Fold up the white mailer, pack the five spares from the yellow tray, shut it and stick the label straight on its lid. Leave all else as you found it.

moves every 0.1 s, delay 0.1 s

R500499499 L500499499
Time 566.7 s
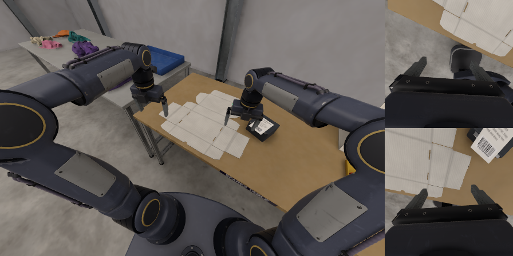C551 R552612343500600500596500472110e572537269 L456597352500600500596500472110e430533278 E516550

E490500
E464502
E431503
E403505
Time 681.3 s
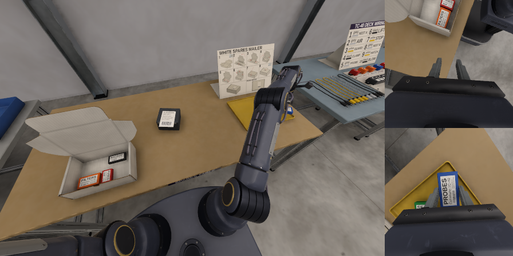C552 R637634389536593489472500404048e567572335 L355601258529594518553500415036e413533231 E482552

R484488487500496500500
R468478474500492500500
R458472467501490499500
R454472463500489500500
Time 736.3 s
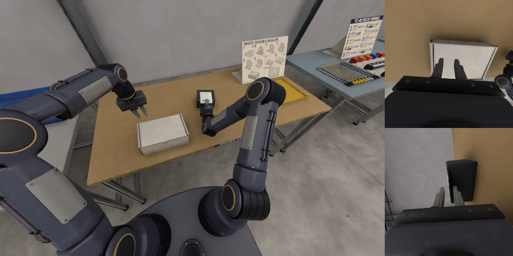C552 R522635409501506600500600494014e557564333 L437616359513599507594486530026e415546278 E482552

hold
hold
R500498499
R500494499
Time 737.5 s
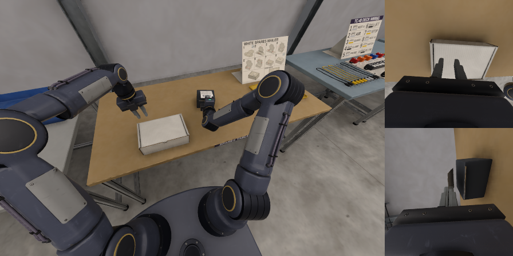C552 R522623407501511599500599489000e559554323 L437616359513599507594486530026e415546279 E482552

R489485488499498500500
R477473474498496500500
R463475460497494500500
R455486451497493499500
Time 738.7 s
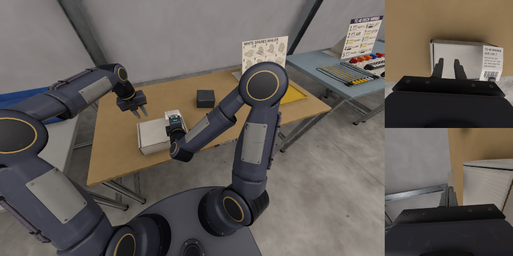C552 R471617353474525593507597477000e535543315 L437616359513599507594486530026e415546279 E482552

R480509476498497500500
R494502491
hold
hold
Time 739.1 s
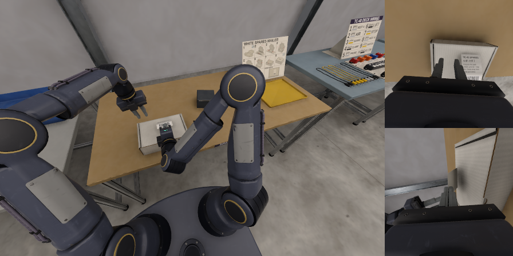C552 R466619347471526592508596475000e529545316 L437616359513599507594486530026e415546279 E482552

hold
hold
R499502502 L512505501499500502500
R498504503 L523511504499500504500
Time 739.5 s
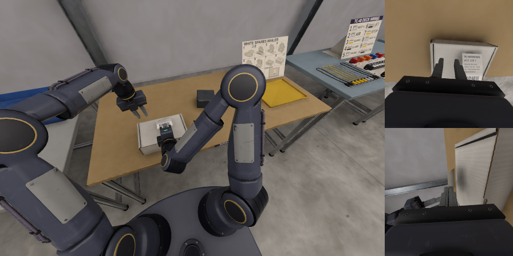C552 R466619347471526592508597475000e529545316 L439617360512599507594487530026e416546280 E482552

R500508500 L527514506499500505500
R502510495e490509509 L527513505499501504500
R502512493e488510510 L528513505499501504500
R502513493e487511509 L527513505499500505500
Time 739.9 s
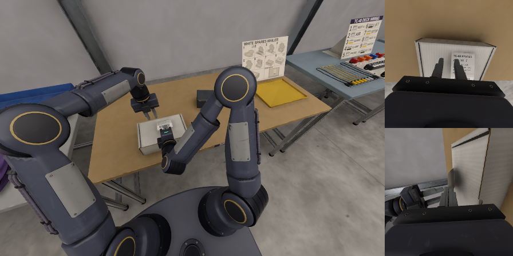C552 R466624346471526592508596475000e524548319 L451623362505600505595494530026e423548286 E482552

R502513493e486510507 L526514504499500504500
R502513494e486510506 L524514504499500504500
R502511495e489509505 L516515502
R501509496 L508516499
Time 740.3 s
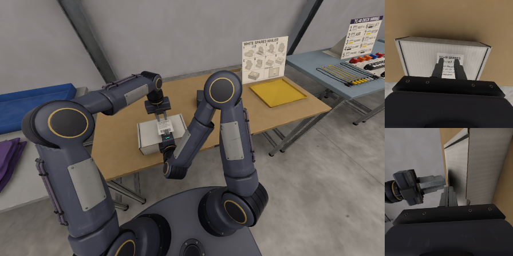C552 R466629344471526592508596475000e519552322 L460630364500600503595500530026e430551292 E482552

R500504498 L502513498500500500500
L501510499
L500506499
R500499499500500500512 L500504499
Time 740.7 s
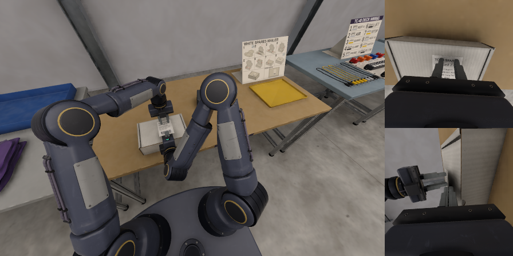C552 R466631344471526592508596475000e518553322 L461634364500600503595500530026e431552293 E482552

hold
hold
hold
R501499498
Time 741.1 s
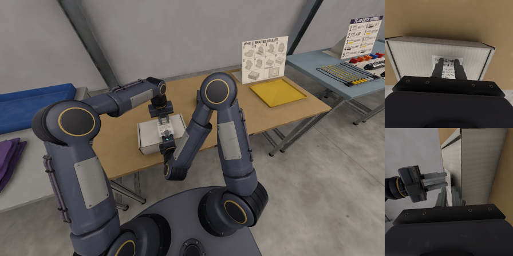C552 R466631344471526592508596475012e518553323 L461634364499600503595500530026e431552293 E482552

R502497493
R504494489
R504493488
R507491490500501500505 L500501499
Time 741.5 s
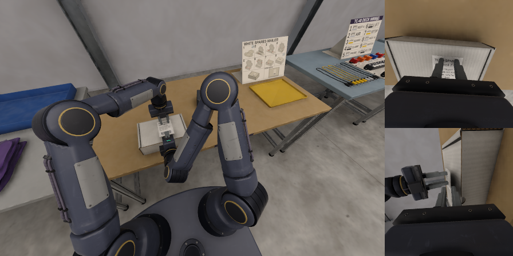C552 R468629341471526592508596475012e518552321 L461634364499600503595500530026e431553294 E482552

R523484505 L500495498
R542479522500500500512 L501490495
R554482534 L506491483
R557487540500500500508 L509498472
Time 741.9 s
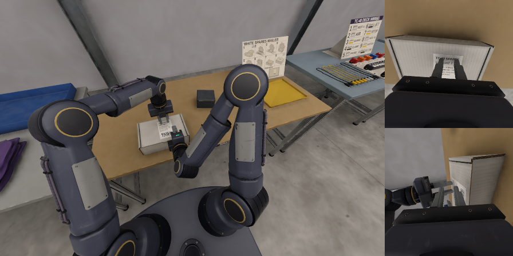C552 R483622348471526592508596475024e540543314 L462632360499600503595500530026e430550290 E482552

R554489543 L507506477
R552488545500500500508 L504511487
R549487547 L501509495
R544488545 L500502498
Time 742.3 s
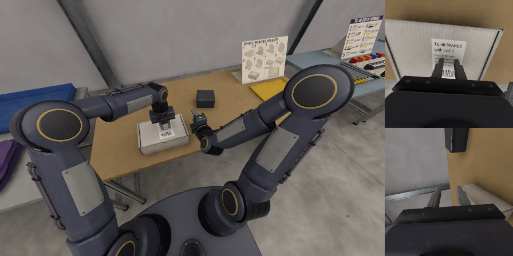C552 R505617368472526592507597475040e563537297 L463635355499600503595500530026e430547288 E482552

R527492528 L500496496
R510496510 L501490493
L505490484
L508498475
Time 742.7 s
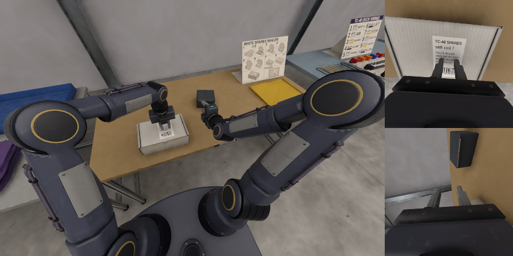C552 R513615376471527592508596475040e566537292 L465632351499600503596500530026e430545285 E482552

L506507479
L503511488
L501509495
L500500498
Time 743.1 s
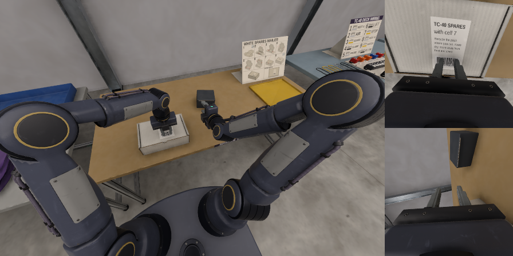C552 R513615376471526592508596475040e566537293 L466635345499600503595500530026e430544282 E482552

L498484498
L494465497500500499506
L481462490501500497500
L466470482501500496513
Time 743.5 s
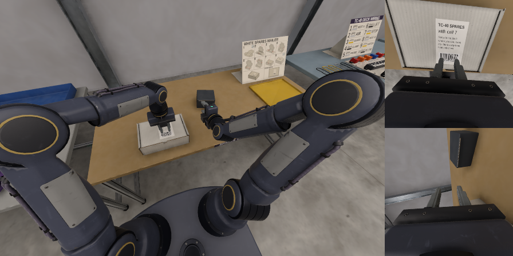C552 R513615376471526592507596475040e566537293 L463624344501600504595498530032e426540276 E482552

L457477477501500495500
L455481476502500494500
L454482475502500494500
L458483476501500494500
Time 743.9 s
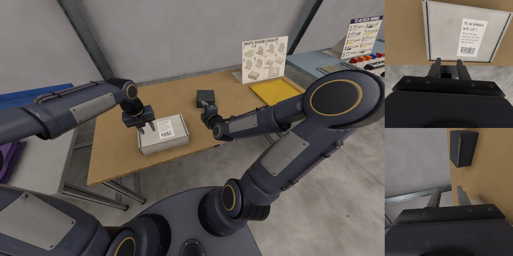C552 R513615376471526592508596475040e566537293 L444615334510599506595489529039e416536258 E482552

L474489485
L491496494500500499500
R501500500
hold
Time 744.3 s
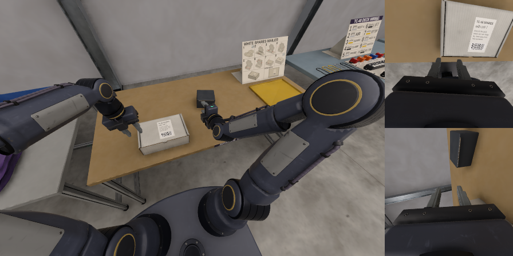C552 R513615376471526592508596475040e566537293 L437613330513599507594485529039e414535252 E482552

hold
hold
hold
hold
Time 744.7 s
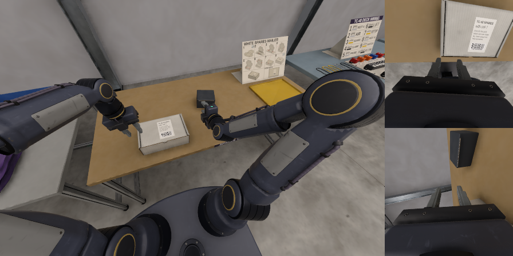C552 R513615376471526592508596475040e566537293 L437613330513599507594486529039e414535252 E482552

hold
hold
hold
hold
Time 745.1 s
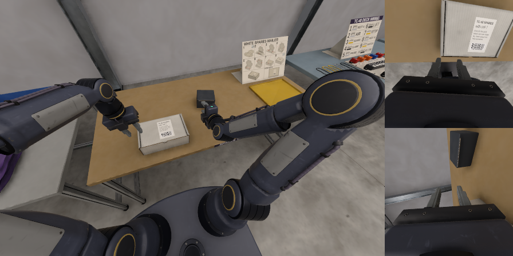C552 R513615376471526592508596475040e566537293 L437613330513599507595486529039e414535252 E482552

done
